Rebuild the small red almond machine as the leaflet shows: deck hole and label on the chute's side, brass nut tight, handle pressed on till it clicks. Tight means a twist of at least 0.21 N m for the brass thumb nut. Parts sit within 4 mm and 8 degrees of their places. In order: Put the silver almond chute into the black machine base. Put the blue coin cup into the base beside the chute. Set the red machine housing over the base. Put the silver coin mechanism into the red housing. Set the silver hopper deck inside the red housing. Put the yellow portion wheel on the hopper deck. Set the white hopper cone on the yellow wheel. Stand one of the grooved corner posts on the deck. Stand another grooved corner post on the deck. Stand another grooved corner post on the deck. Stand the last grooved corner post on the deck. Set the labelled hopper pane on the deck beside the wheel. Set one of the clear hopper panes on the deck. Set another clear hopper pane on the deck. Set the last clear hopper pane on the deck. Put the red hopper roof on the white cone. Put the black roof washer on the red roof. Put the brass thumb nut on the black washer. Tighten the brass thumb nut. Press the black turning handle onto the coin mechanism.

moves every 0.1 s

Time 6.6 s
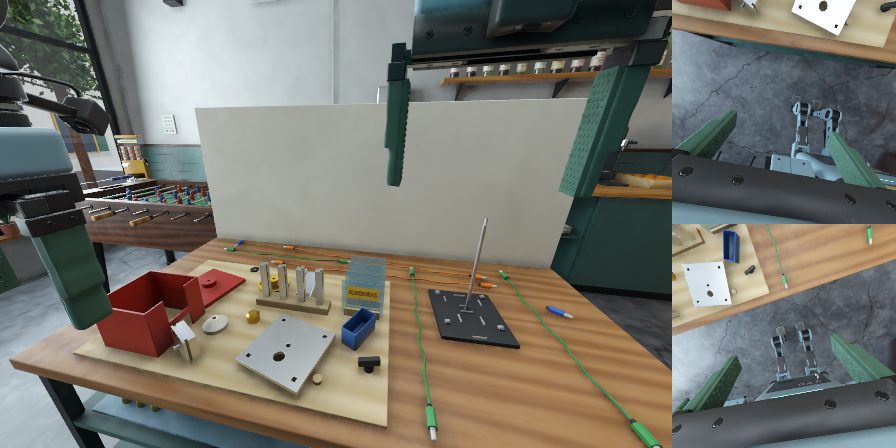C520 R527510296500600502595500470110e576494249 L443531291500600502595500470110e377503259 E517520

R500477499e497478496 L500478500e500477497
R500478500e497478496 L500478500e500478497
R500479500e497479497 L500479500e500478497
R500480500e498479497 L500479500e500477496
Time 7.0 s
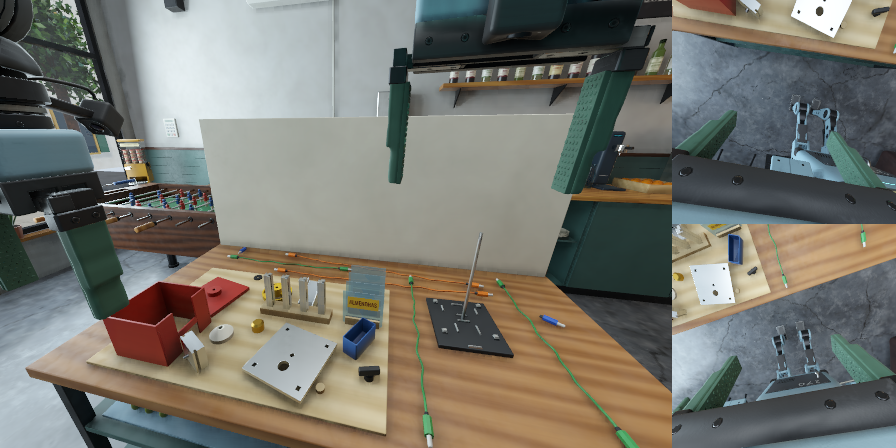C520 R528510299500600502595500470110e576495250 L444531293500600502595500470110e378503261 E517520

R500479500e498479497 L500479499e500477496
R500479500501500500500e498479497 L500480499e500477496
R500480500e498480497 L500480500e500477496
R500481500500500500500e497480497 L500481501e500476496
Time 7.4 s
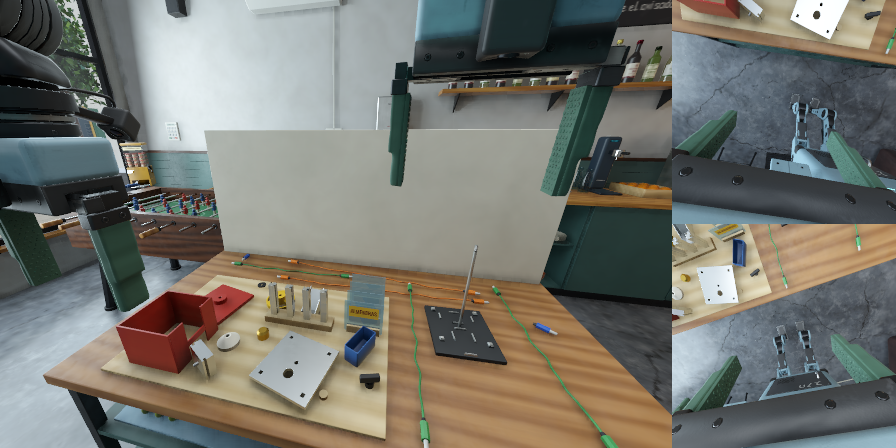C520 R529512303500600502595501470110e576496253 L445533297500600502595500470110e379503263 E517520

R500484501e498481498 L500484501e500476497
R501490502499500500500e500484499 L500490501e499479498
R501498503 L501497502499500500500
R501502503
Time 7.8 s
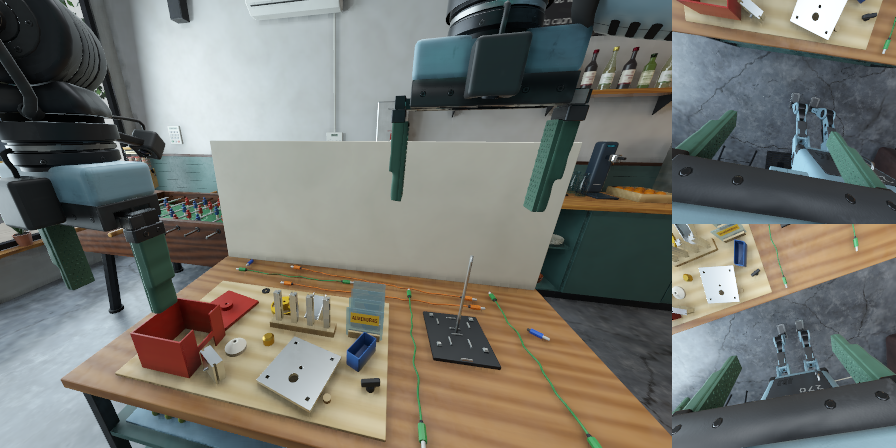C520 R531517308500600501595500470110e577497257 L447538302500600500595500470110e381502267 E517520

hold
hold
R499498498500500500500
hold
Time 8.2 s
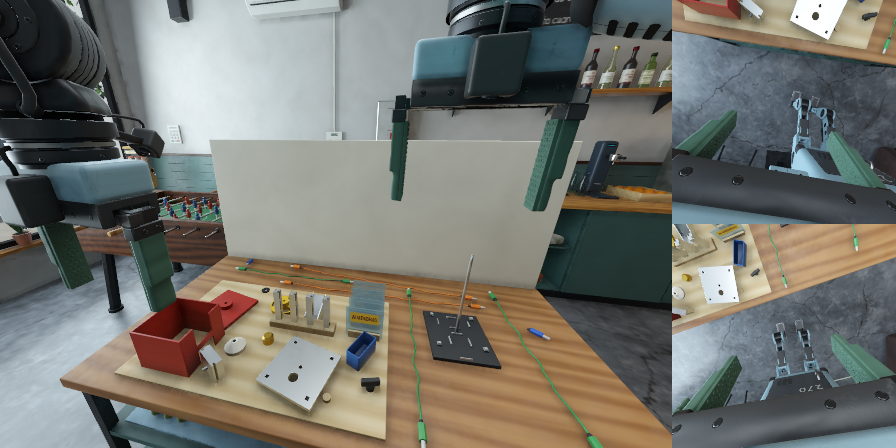C520 R531516308500600501595500470110e577498257 L447537302500600501595500470110e381502267 E517520

B502500495
B506500483
B512501467
L501500502 B518501453
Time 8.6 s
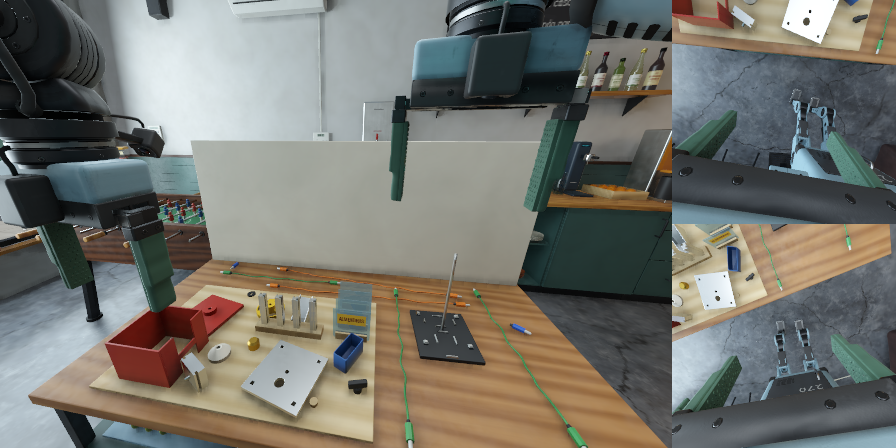C520 R531516308500600501595500470110e576498258 L447537302500600501595500470110e380503264 E517520

B523501441
B525501433
B527500428
B527500428
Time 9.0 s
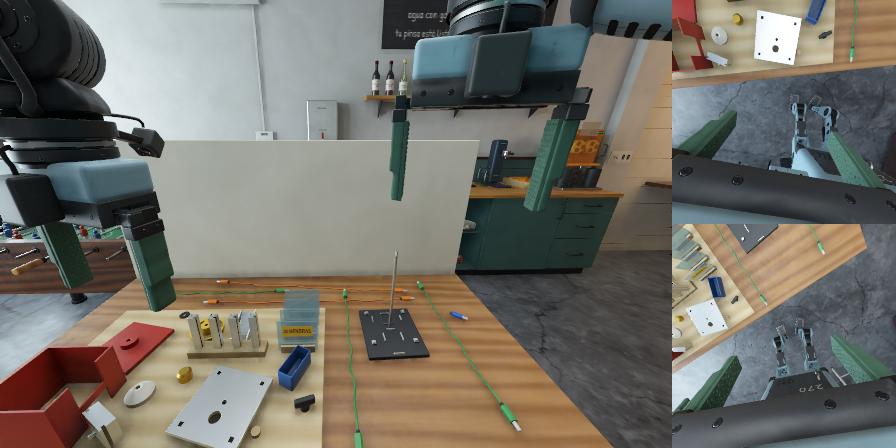C520 R531516308500600501595500470110e577498256 L446537302500600501595500470110e381502267 E517520

B526500431
B523501437
B519501447
B514501460
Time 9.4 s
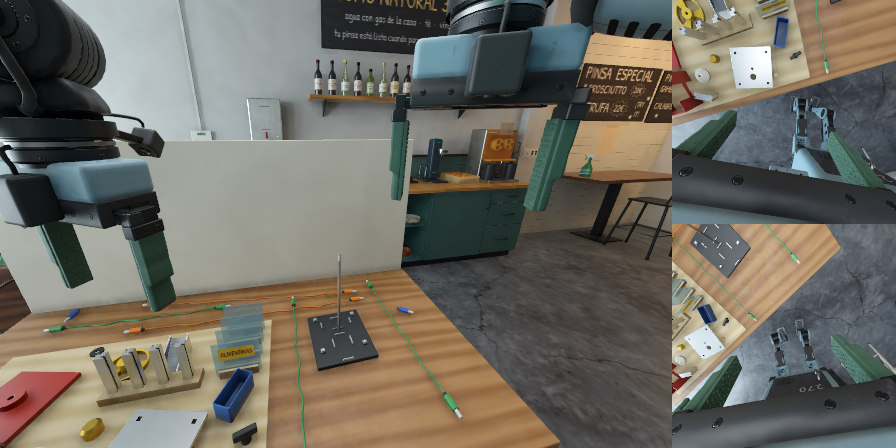C520 R531516308500600501595500470110e576498257 L446537302500600500595500470110e380502264 E517520

B509500476
B504500489
B503502490
B507505478
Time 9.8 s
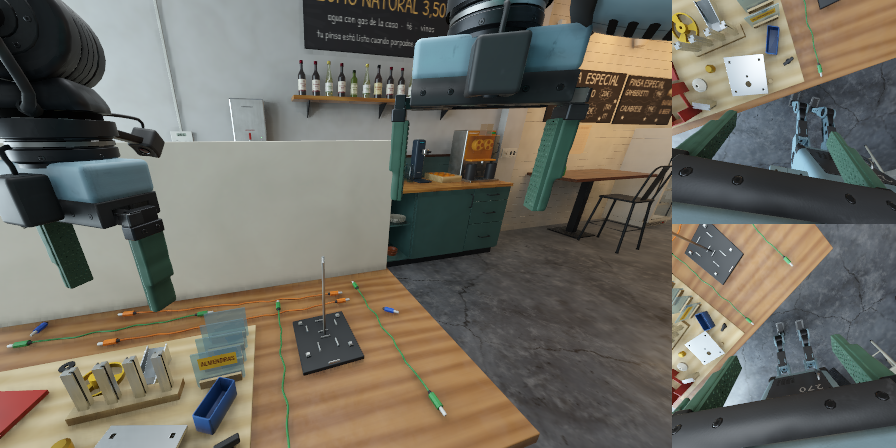C520 R531516308500600501595500470110e577498258 L446537302500600501595500470110e380502266 E517520

B513507462
B517509447
B521511437
B523513431
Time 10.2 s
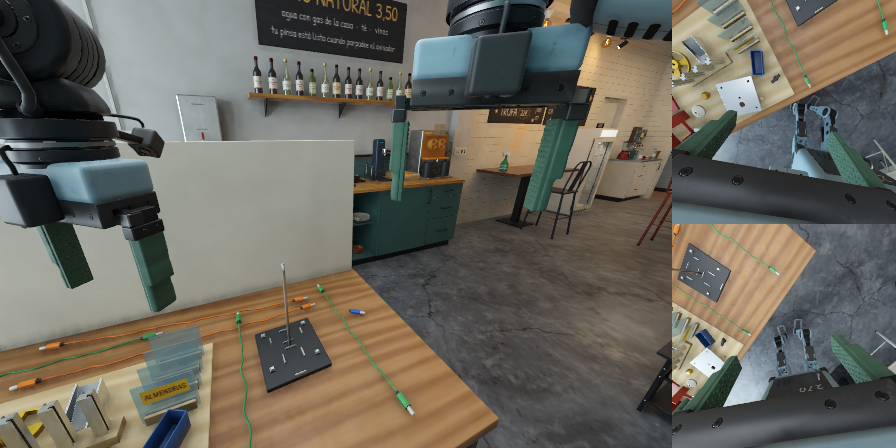C520 R531516308500600501595500470110e577498256 L446537302500600501595500470110e381502267 E517520

B524513428
B523513429
B521512433
B518510442
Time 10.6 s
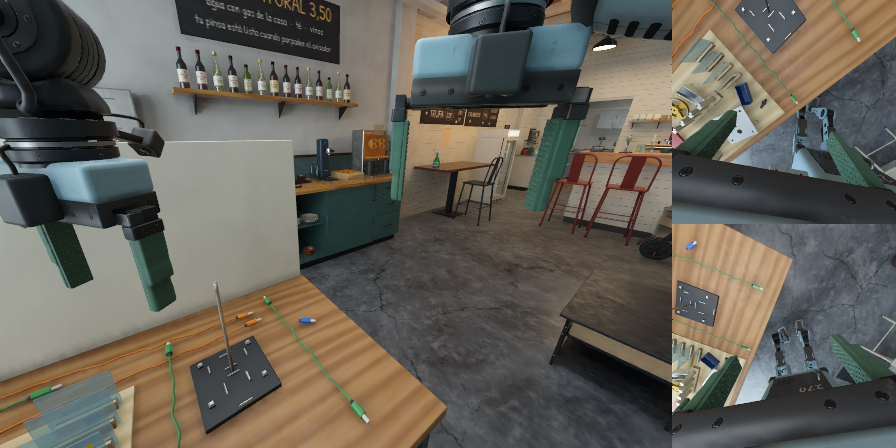C520 R531516308500600501595500470110e576498257 L446537302500600501595500470110e380502263 E517520

B515508454
B510506467
B505503483
hold
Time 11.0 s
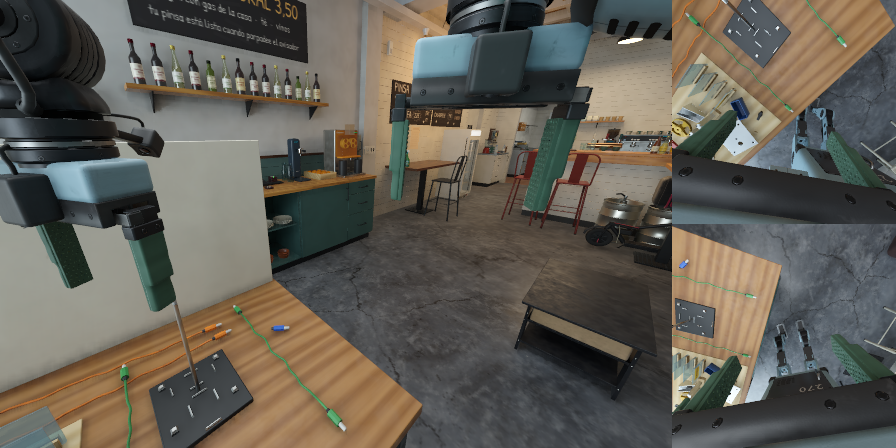C520 R531516308500600501595500470110e577498256 L446537302500600501595500470110e381502266 E517520

hold
hold
hold
hold
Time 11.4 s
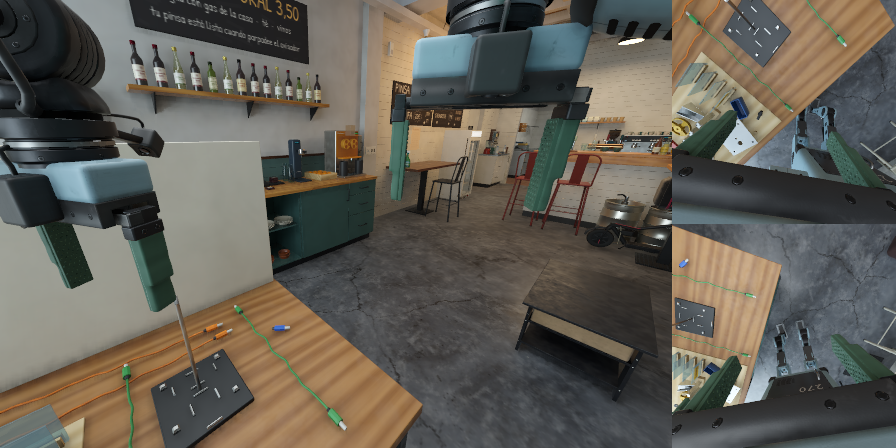C520 R531516308500600501595500470110e577498257 L446537302500600501595500470110e381502267 E517520

hold
L500499501500499500500
L500498504501496499500
L500497509502493498500
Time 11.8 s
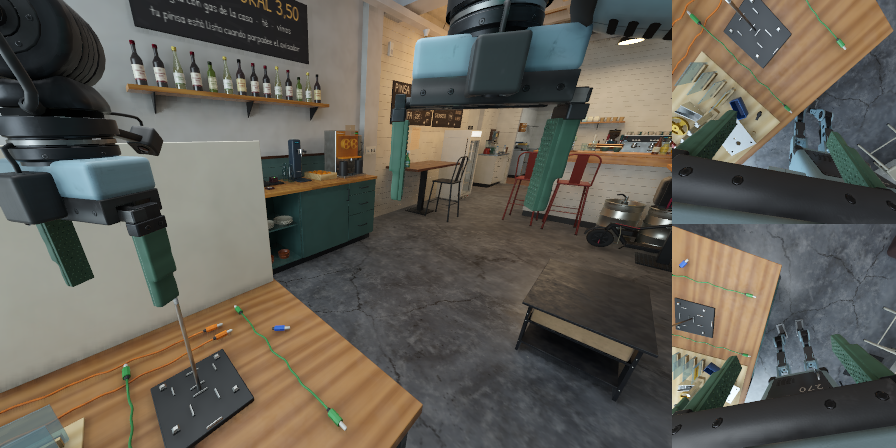C520 R531516308500600501595500470110e577498257 L446536303501600502597499474110e381502267 E517520

L500495514504489497500
L499493519505485496500
L498490522505482495500e499502502
L497489527506479494500e499503504
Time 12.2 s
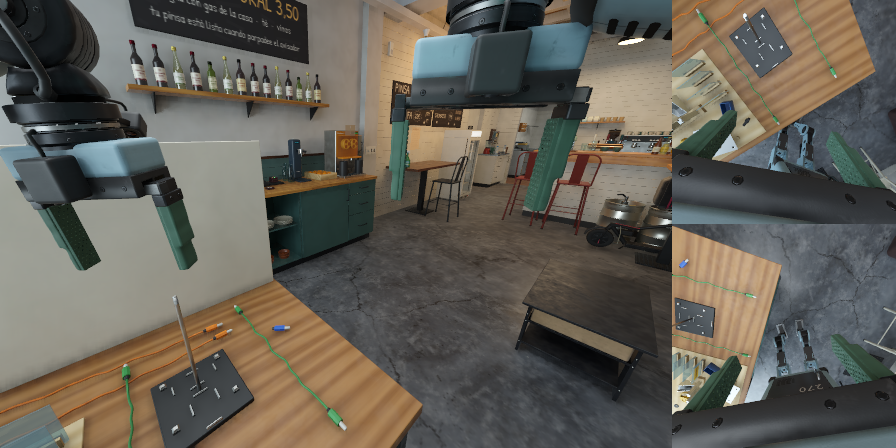C520 R531516308500600501595500470110e577498257 L446533312506599509600494497110e381502267 E517520

L495488532507475493500e500502502
L492485535507472491500e500501501
L488483538508469490500e499501501
L484481541508466489500e499500501
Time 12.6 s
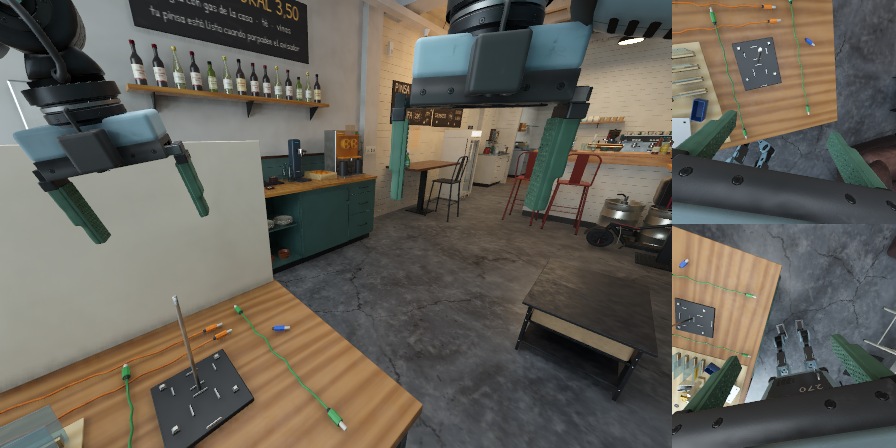C520 R531516308500600501595500470110e577498257 L442526327513596524590478538110e381503268 E517520

L480480543508464487500e500501501
L476479545509462486500e500502501
L470477546510461485500e500502501
L464475545510460484500e500501501
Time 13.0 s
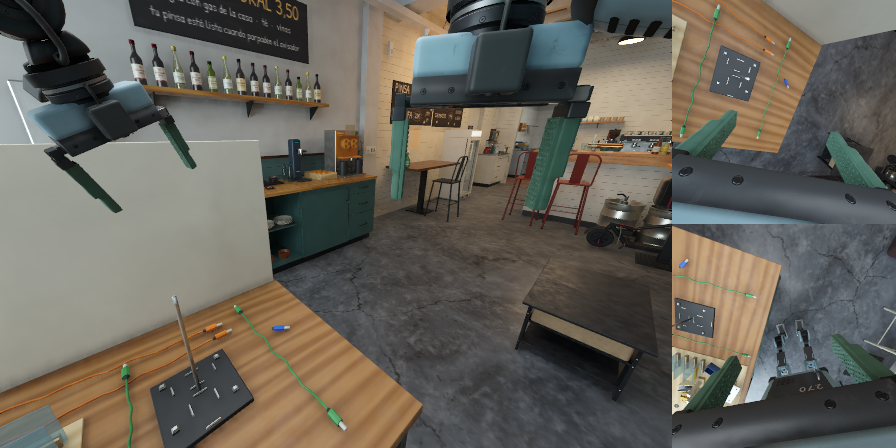C520 R531516308500600501595500470110e577497256 L430516346515589544550455574110e381503268 E517520

L458475544510458482500e499501501
L453475542511458481500e499501502
L448475539512458481500e499501501
L443476535512458480500e499502501
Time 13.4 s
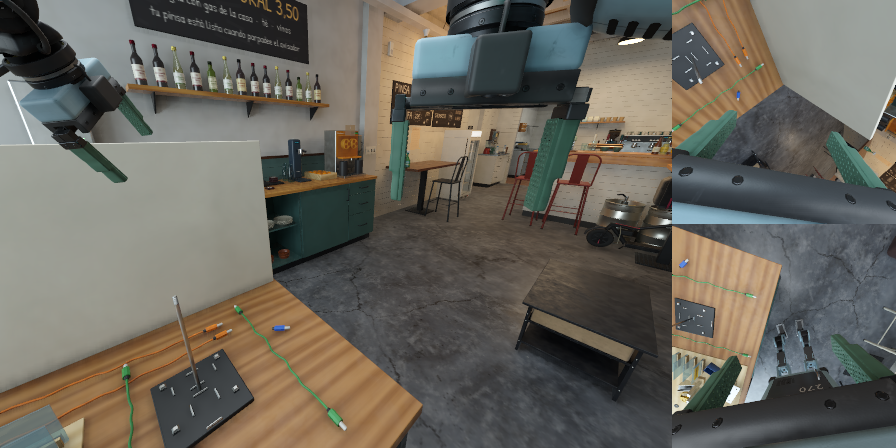C520 R531516308500600501595500470110e577498257 L410506364505577563485438577110e381504269 E517520

L440475531513459480500e500501502
L437476526514460480500e500501502
L435477520515461480500e499501501
L434478514516463480500e499502501
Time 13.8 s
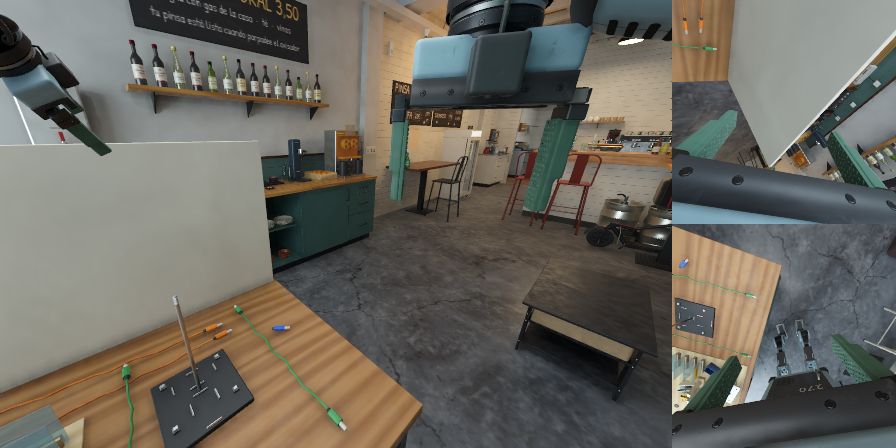C520 R531516308500600501595500470110e577498257 L383495374487565575429441539110e381504270 E517520

L434479509516465482500e499502501
L436481504516467483500
L439482499517469484500
L442485496516472486500
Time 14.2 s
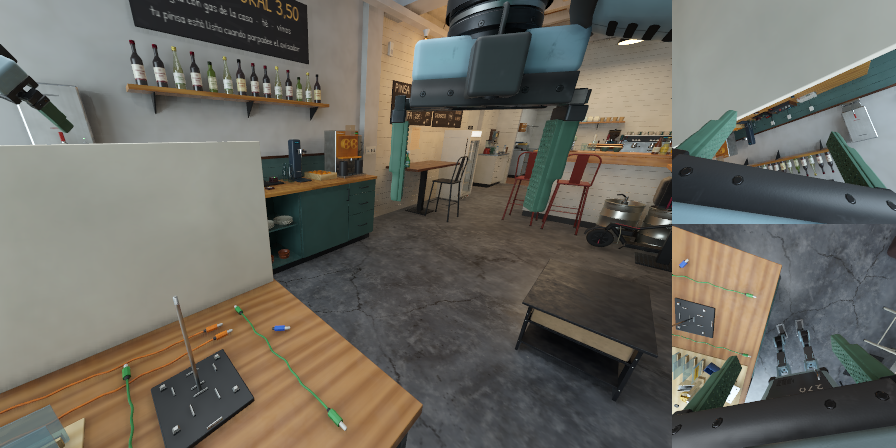C520 R531516308500600501595500470110e577498257 L356488375466553578409460487110e381505270 E517520

L445485492516474487500
L450486490515476488500
L455488489514479490500
L461490489513482492500
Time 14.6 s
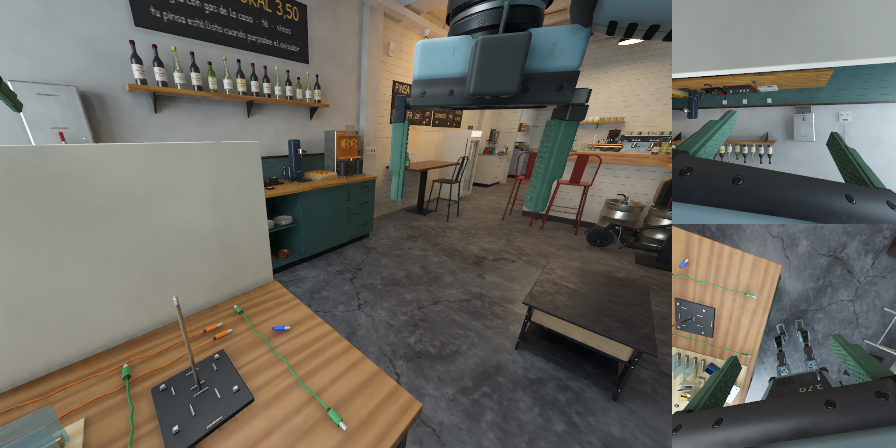C520 R531516308500600501595500470110e577498257 L335482370449544574414482451110e381504271 E517520

L467492488512485493500e497503501
L472493489510487494500e498504501
L477494491508489496500e500503501
L484495493506492498500
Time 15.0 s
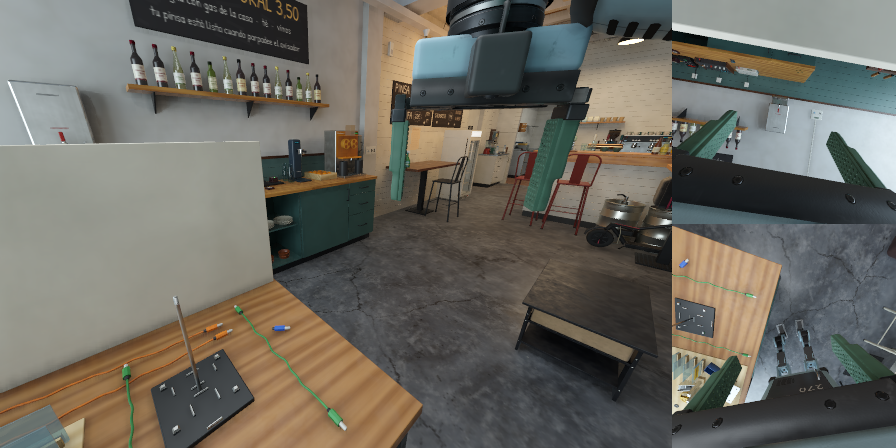C520 R531516308500600501595500470110e577498257 L324480366439538570424497435110e381505271 E517520

L490497495504495498500
L495498497
L498499499
hold
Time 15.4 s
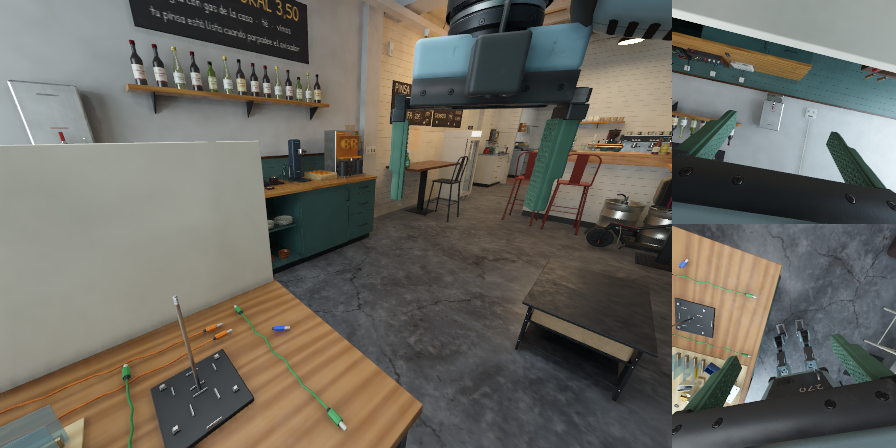C520 R531516308500600501595500470110e577498257 L321479365438538569426500433110e381505271 E517520

hold
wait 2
L500500499499500501500
L500501497498501502500
L501501496496502503500
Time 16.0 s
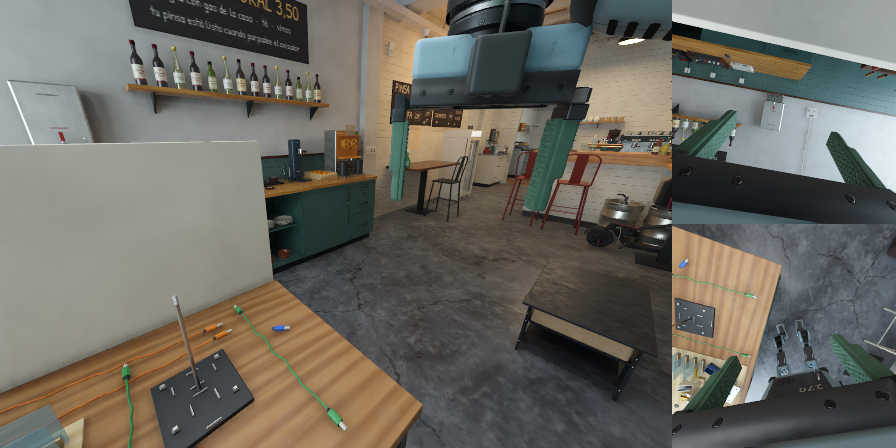C520 R531516308500600501595500470110e577498257 L322479364438538569425497434110e380505271 E517520

L500502494495503504500
L501502493494505505500
L500504491492506506500e494500488
L501506490491506507500e494500487
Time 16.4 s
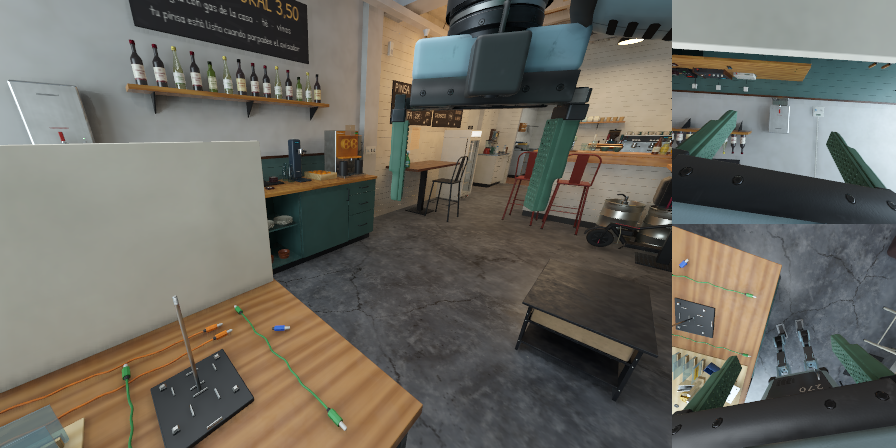C520 R531516308500600501595500470110e577498257 L322481361439540569421484440110e378506267 E517520

L502507489490507508500e492501486
L502509489488508509500e491503486
L502511488487510510500e490503485
L503514487486511510500e490505484
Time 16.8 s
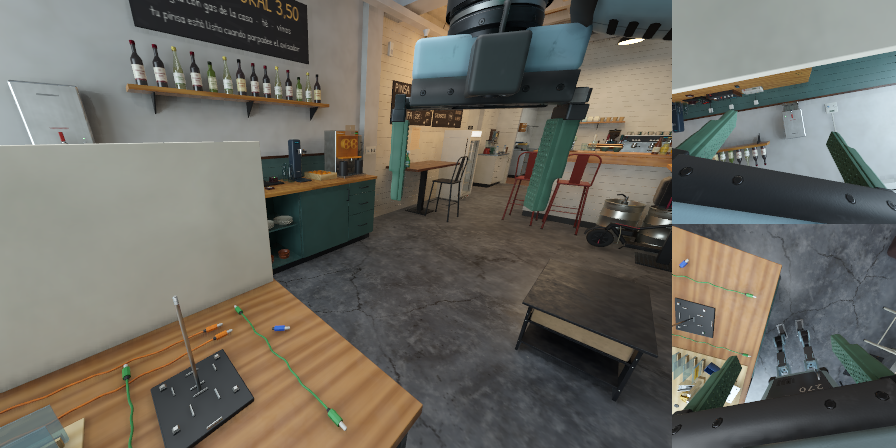C520 R531516308500600501595500470110e577498257 L323485356442544569418463455110e374507261 E517520

L504517487485512511500e490507483
L506519487484513512500e489508483
L507523487483514512500e489510483
L509525486483516512500e488511482
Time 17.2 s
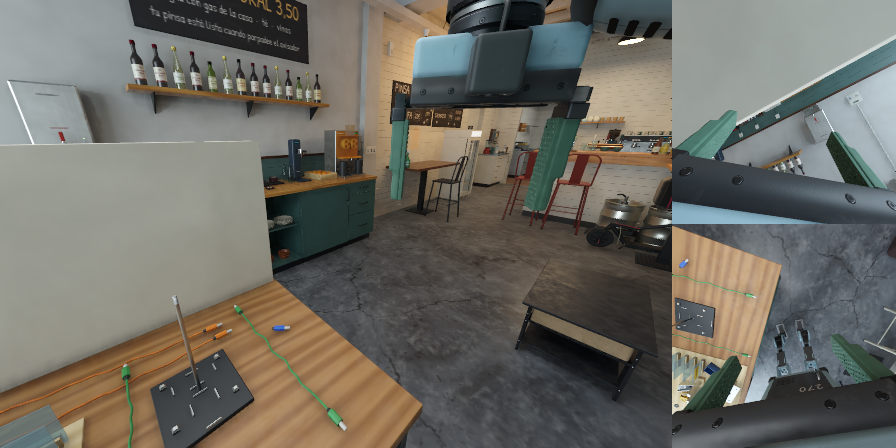C520 R531516308500600501595500470110e577498257 L325493350447550569421441483110e369510253 E517520

L512528487482518512500e489513483
L514530488482519512500e489514484
L517533489482520513500e489515485
L520534489482522514500e489518485
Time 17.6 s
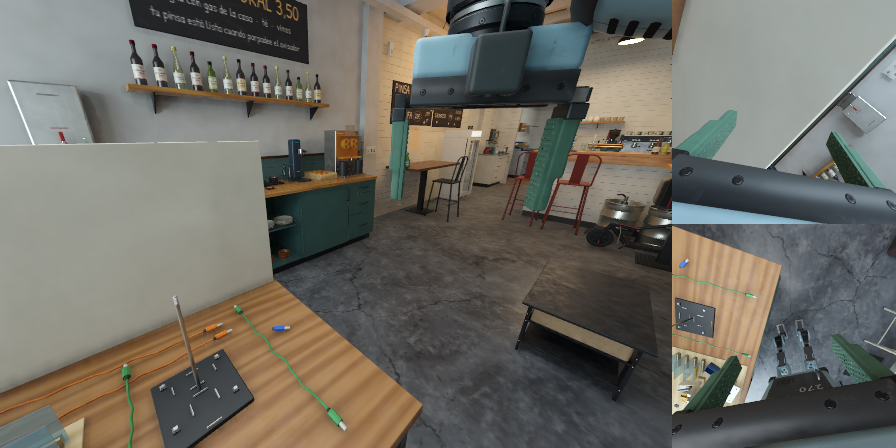C520 R531516308500600501595500470110e577498257 L332507345457558569436427522110e364517245 E517520

L524536490482524513500e490518487
L527536491483526513500e491519488
L530536491484527514500e492520490
L533537491484528514500e492521493
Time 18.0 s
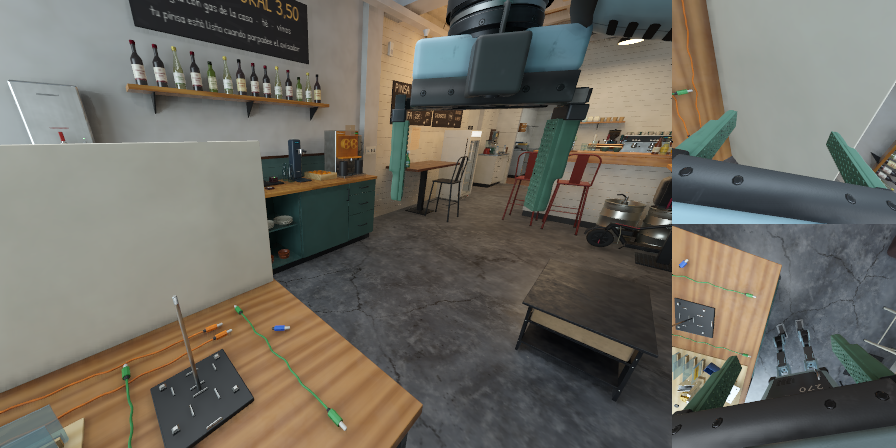C520 R531516308500600501595500470110e577498257 L344523341469567567468426559110e360525240 E517520

L535535490485529515500e493521494
L538532491487530515500e493521496
L540532491488531515500e494522499
L541529490489531515500e495520499
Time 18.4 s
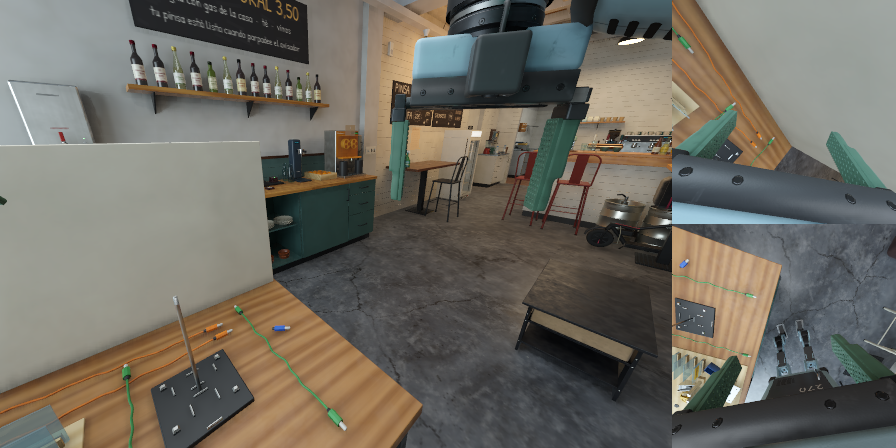C520 R531516308500600501595500470110e577498257 L360537337482574565516437576110e357535237 E517520

L542529489490531515500e496520501
L542525488491531514500e496521503
L541523488492531514500e497519504
L539522487494530514500e498517504
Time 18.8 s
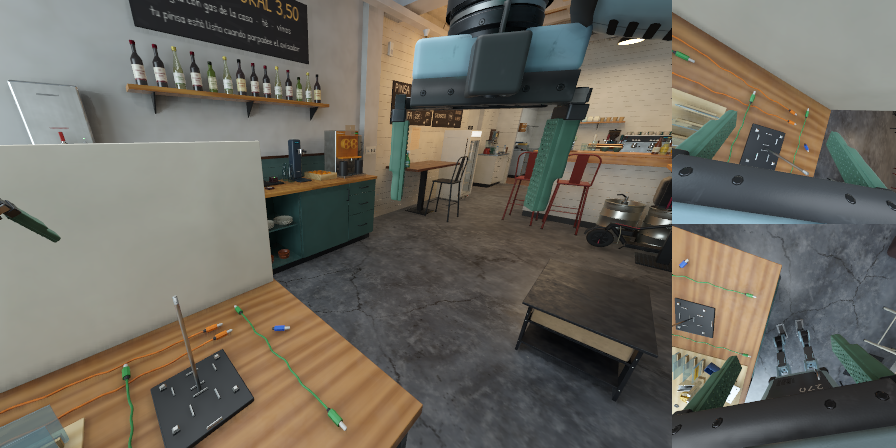C520 R531516308500600501595500470110e577498257 L378548332494579561561454564110e356543238 E517520

L538520486495529514500e498517504
L536516486496528514500e499514507
L533516486496527514500e499512506
L530514487497525512500e500511507
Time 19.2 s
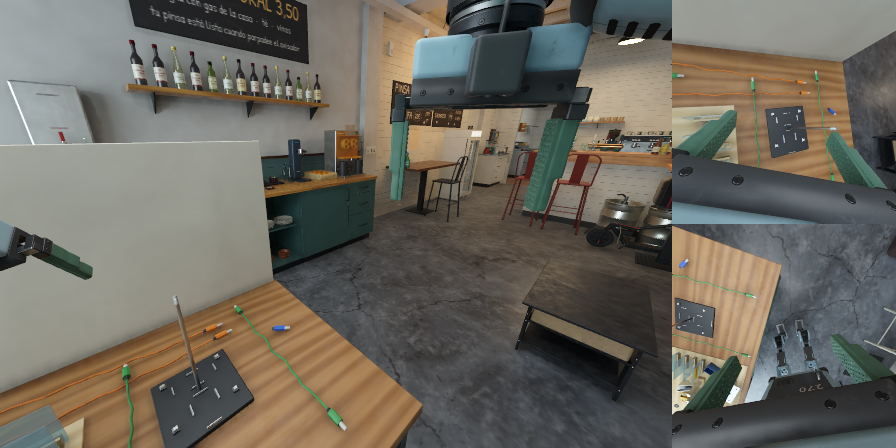C520 R531516308500600501595500470110e577498257 L393555326502582558590474535110e355550240 E517520

L528512487498523511500e500509506
L525511487499521511500e500510506
L522509488499519510500e500507506
L518509489499517509500e500506504
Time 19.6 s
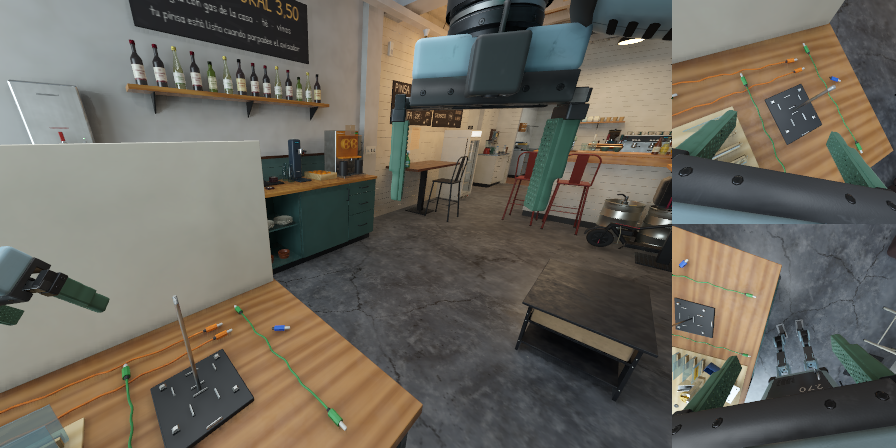C520 R531516308500600501595500470110e577498257 L403559321506583555599489506110e355553243 E517520

L515507491499515507500e500506504
L513506492500512506500e501504504
L510504493500509505500e500504503
L507503495500506504500
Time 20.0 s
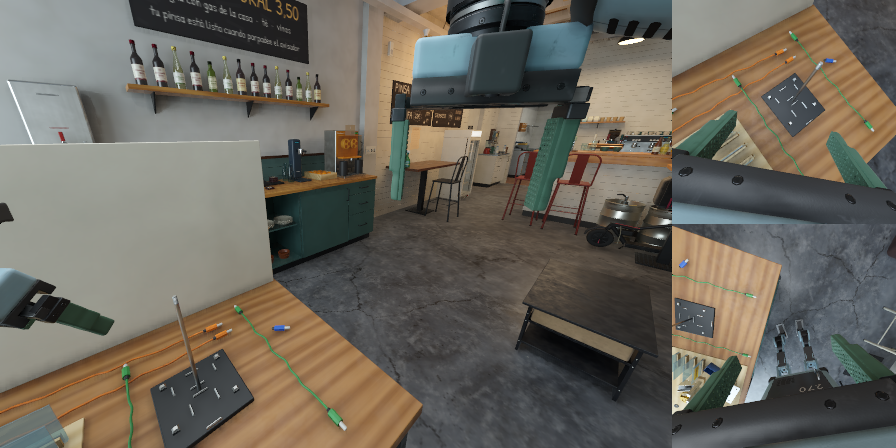C520 R531516308500600501595500470110e577498257 L408562318507584554600498490110e355555244 E517520

L504502497500504502500
hold
hold
L500500500
B500499503
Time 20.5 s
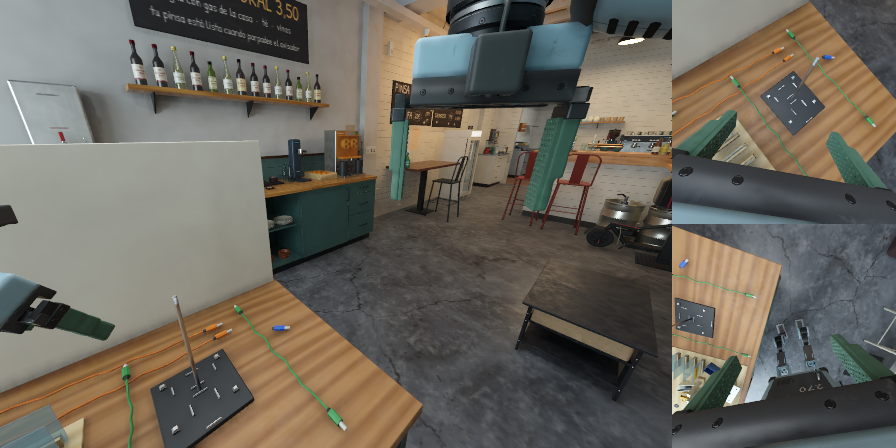C520 R531516308500600501595500470110e577498257 L409562317508584554599499487110e355555244 E517520

B501498512
B502497524
B504495535
B505494545
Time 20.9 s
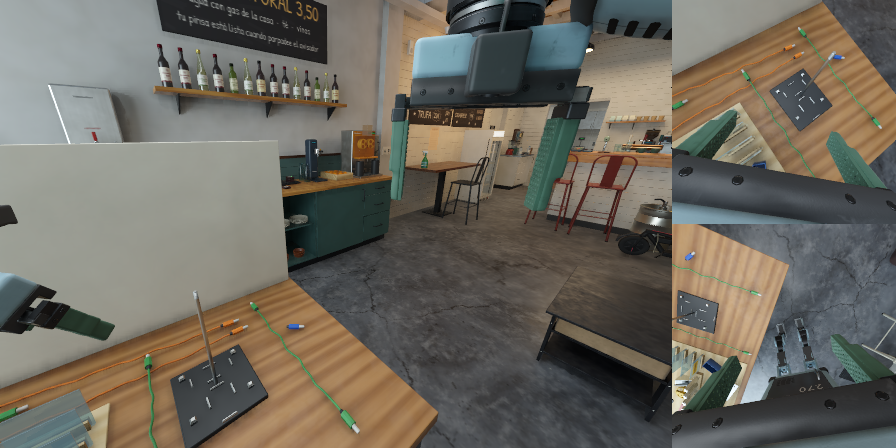C520 R531516308500600501595500470110e577498255 L409562317508584554599499487110e356555246 E517520

B506493555
B507491563
B508490570
B509490575
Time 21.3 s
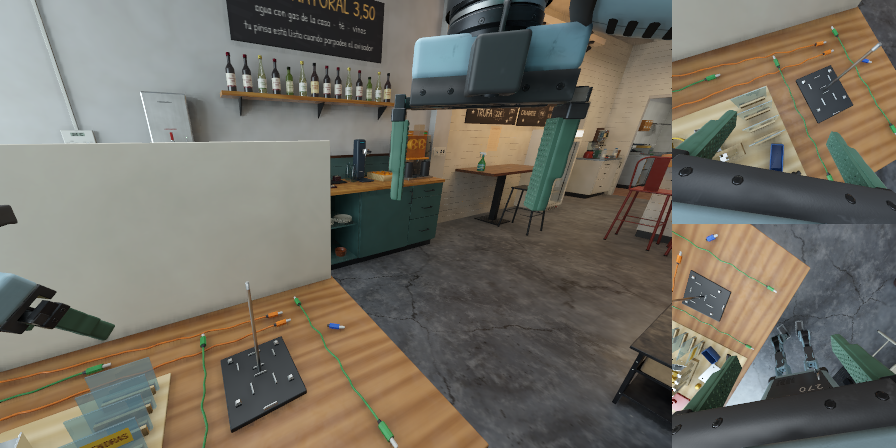C520 R531516308500600501595500470110e577498254 L409562317508584554599499487110e356555248 E517520

B509490578
B509489580
B509489579
B509490576
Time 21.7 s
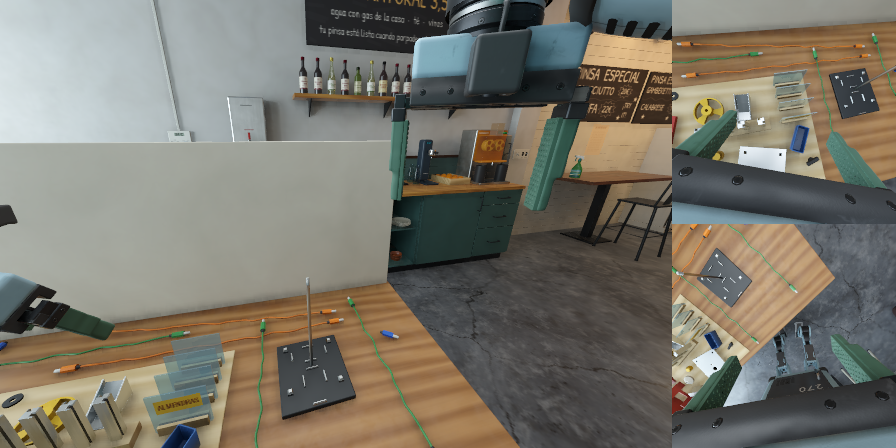C520 R531516308500600501595500470110e577498254 L409562317508584554599499487110e356555248 E517520

B509491572
B508491567
B507492560
B505493551
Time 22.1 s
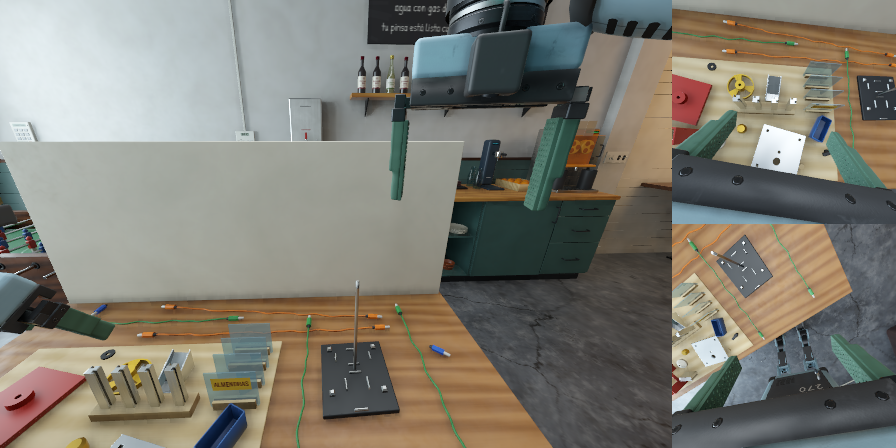C520 R531516308500600501595500470110e577498255 L409562317508584554599499487110e355555246 E517520

B504494540
B503496530
B502498518
B501499507
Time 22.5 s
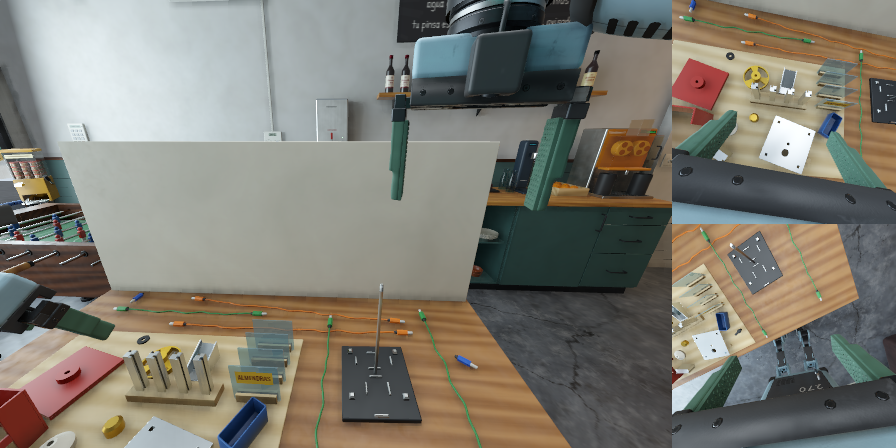C520 R531516308500600501595500470110e577498256 L409562317508584554599499487110e355555244 E517520

hold
hold
hold
hold
hold
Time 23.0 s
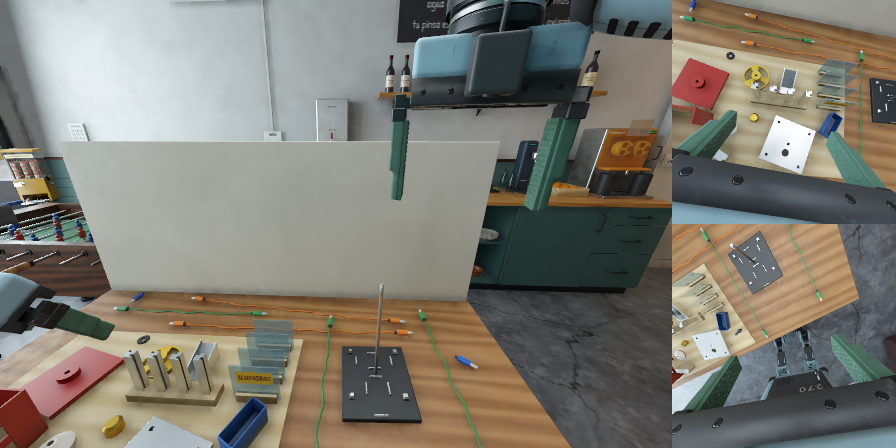C520 R531516308500600501595500470110e577498257 L409562317508584554599499487110e355555244 E517520

E506510
E521535
E539566
E551587
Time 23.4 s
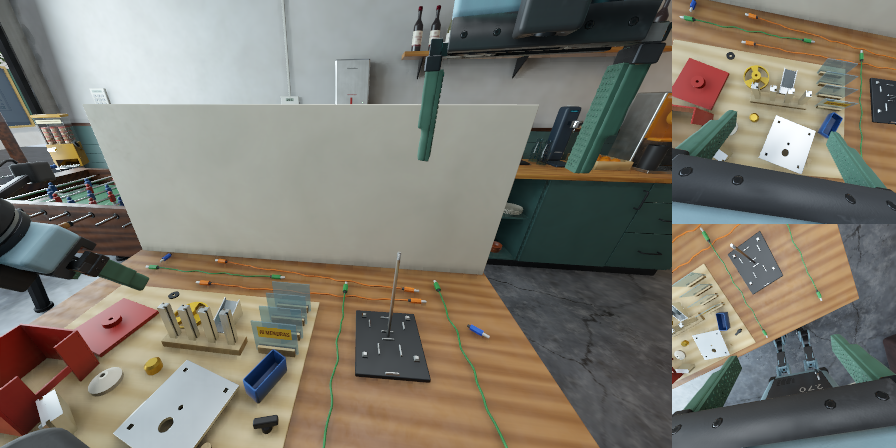C529 R539512305500600501592500461110e579494250 L418558326513584553597499478110e358552259 E523529

E551587
E537564
hold
hold
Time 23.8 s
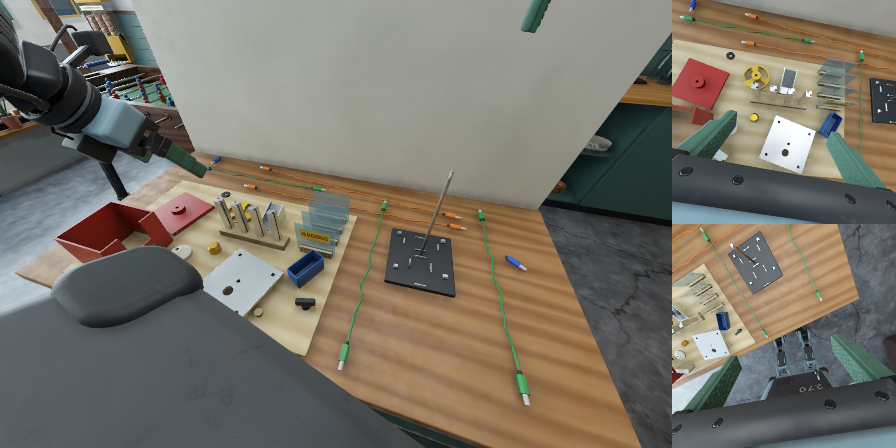C544 R550506301500600501585500447110e582488240 L434552340521584551593499463110e364546283 E532545

hold
hold
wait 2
R511506490 L502502517498500501462
R522512479 L505506534495500502500
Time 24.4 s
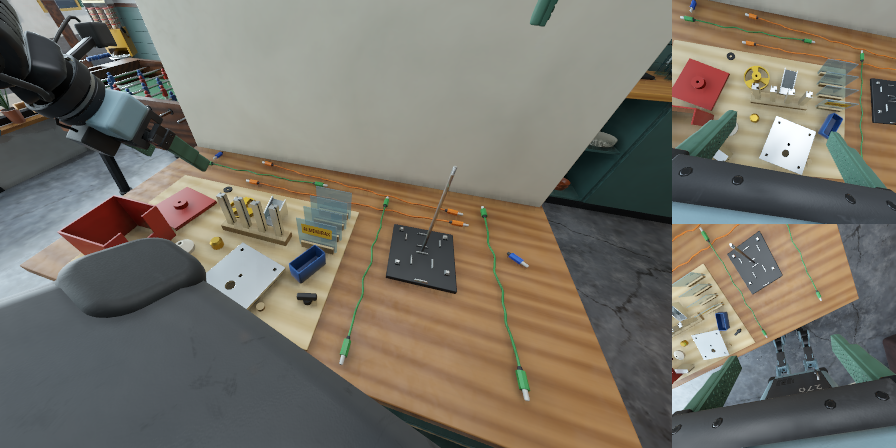C545 R552507299501600501585500447110e585488239 L435552343521584550593500463106e366545285 E532545

R532516472 L514513543492500503500
R536518468 L520521544490500505500
R536518466499500501500e541512466 L523535537488500506500
R535518466e537513465 L524546528488500505500
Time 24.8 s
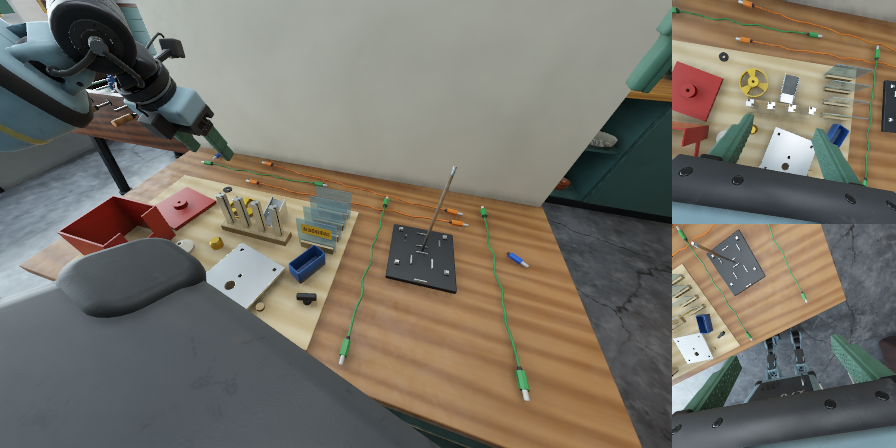C545 R566514286500600502585501447110e603493226 L442561361515592536593500462072e374542303 E532545

R534518466e534516465 L521552525490500504500
R535519466e531518465 L517555526491500504500
R536519466e528519464 L514557526492500504500
R536518466e525520463 L513557526493500503500
